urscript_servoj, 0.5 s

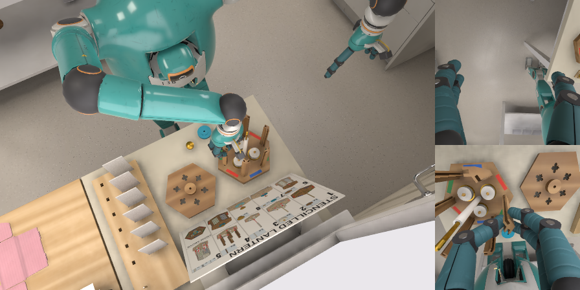R joints 129 33 -108 89 -56 70 -22, 444 2 1017, 0 -7 -100, 0 -100 7, 1, tips 0 -10 145, 12 8 147, -12 8 146. L joints 91 96 -64 97 -73 101 -65, 416 433 1107, 0 0 -100, 0 -100 0, 126, tips 0 75 145, 12 -74 147, -12 -74 147. Torso joints 475. Base. Camera 733 -149 1885, -33 15 -93, 47 88 -3
servoj([2.2520, 0.5703, -1.8831, 1.5482, -0.9847, 1.2265, -0.3786]) # right
rq_move(253) # right
set_thumb([0.000, -0.010, 0.145]) # right
set_index([0.012, 0.008, 0.147]) # right
set_middle([-0.012, 0.008, 0.146]) # right
servoj([1.5930, 1.6749, -1.1193, 1.6960, -1.2817, 1.7668, -1.1339]) # left
rq_move(0) # left
set_thumb([0.000, 0.075, 0.145]) # left
set_index([0.012, -0.074, 0.147]) # left
set_middle([-0.012, -0.074, 0.147]) # left
set_torso([0.475])
set_base([0.000, 0.000, 0.0000])

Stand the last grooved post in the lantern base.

servoj([2.2490, 0.5687, -1.8829, 1.5503, -0.9898, 1.2234, -0.3749]) # right
rq_move(255) # right
set_thumb([0.000, 0.005, 0.138]) # right
set_index([0.012, -0.003, 0.141]) # right
set_middle([-0.012, -0.004, 0.140]) # right
servoj([1.5936, 1.6758, -1.1188, 1.6967, -1.2813, 1.7670, -1.1337]) # left
set_base([0.000, 0.000, -0.0001])
